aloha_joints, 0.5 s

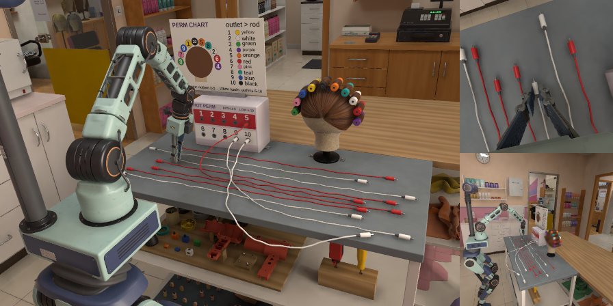R joints -9 46 1 90 21 43 -95, 570 170 23, 0 26 -96, 100 0 0, 12. Torso joints 318. Base. Camera -585 -711 702, 79 43 -43, 45 -89 -8
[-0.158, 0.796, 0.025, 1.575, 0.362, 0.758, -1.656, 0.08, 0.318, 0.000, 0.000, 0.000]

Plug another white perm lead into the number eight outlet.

[-0.167, 0.741, -0.003, 1.610, 0.384, 0.754, -1.557, 0.05, 0.318, 0.000, 0.000, 0.000]
